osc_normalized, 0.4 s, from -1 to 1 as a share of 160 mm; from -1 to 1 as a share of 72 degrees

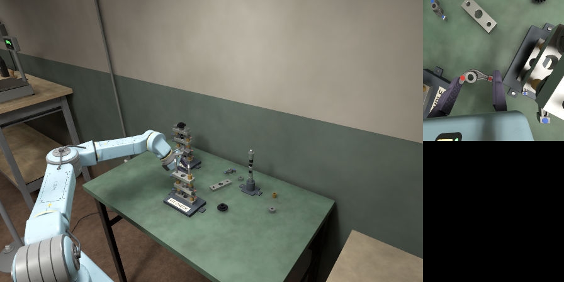R 653 157 83, 34 -45 -82, -80 -59 -1, 58. Base. Camera -26 -592 767, 67 58 -47, 63 -77 -5

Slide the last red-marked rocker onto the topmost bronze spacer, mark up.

[-0.142, 0.100, 0.456, -0.001, -0.005, 0.331, -0.35, 0.000, 0.000, 0.000]
